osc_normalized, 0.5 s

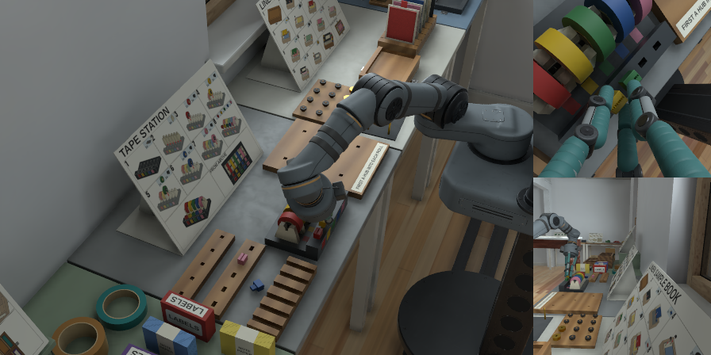R 377 330 75, 1 -54 -84, 4 -84 54, 19. Base. Camera -15 1418 1232, 33 -67 -67, -90 -44 -1

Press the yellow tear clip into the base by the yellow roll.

[0.004, -0.001, -0.029, 0.000, 0.000, 0.000, 1.00, 0.000, 0.000, 0.000]
